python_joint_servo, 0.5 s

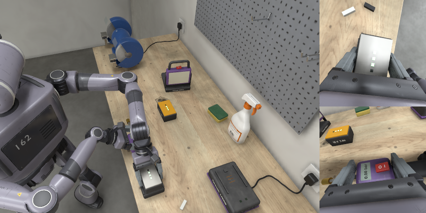R joints 74 -13 -92 83 -159 57 68, 434 255 64, 60 62 -50, 72 -69 0, 89. L joints 86 33 -86 88 -99 63 12, 568 105 58, 35 -34 -87, -69 -72 0, 76. Torso joints 372. Camera 774 -260 920, -29 62 -73, 90 43 1
right.servo_j([1.293, -0.232, -1.602, 1.453, -2.775, 0.990, 1.183])
right.gripper.move(0.089)
left.servo_j([1.500, 0.578, -1.508, 1.529, -1.736, 1.092, 0.211])
left.gripper.move(0.076)
torso.move(0.372)

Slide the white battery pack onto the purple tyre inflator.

right.servo_j([1.291, -0.244, -1.605, 1.452, -2.780, 0.997, 1.188])
right.gripper.move(0.079)
left.servo_j([1.505, 0.559, -1.510, 1.506, -1.729, 1.105, 0.206])
left.gripper.move(0.094)
